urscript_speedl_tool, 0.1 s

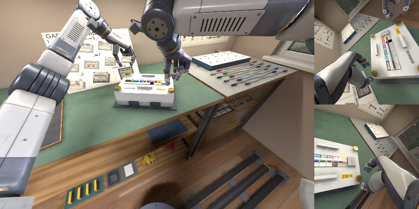R 59 198 379, 0 100 1, 61 -1 79, 38, tips 15 20 124, 24 73 125, 6 73 125, -10 40 66, -22 39 60. L -162 198 547, 0 100 0, -95 0 -31, 38, tips 15 -20 124, 24 -73 125, 6 -73 125, -10 -40 66, -22 -39 60. Base. Head -2 41. Camera 337, 0 66 75, 100 0 0

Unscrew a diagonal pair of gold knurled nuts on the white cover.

speedl(in_tool([-0.003, -0.004, 0.049, 0.00, 0.00, 0.00]), a=5) # right
rq_move(156) # right
set_thumb([-0.001, 0.026, 0.000]) # right
set_index([0.000, -0.011, 0.000]) # right
set_middle([0.000, -0.011, 0.000]) # right
set_ring([0.000, 0.000, 0.000]) # right
set_little([0.000, 0.000, 0.000]) # right
speedl(in_tool([0.000, 0.000, 0.029, 0.00, 0.00, 0.22]), a=5) # left
rq_move(157) # left
set_thumb([-0.001, -0.021, 0.000]) # left
set_index([0.000, 0.011, 0.000]) # left
set_middle([0.000, 0.011, 0.000]) # left
set_ring([0.000, 0.000, 0.000]) # left
set_little([0.000, 0.000, 0.000]) # left
set_base([0.000, 0.000, 0.00])
set_head([0.00, 0.00])
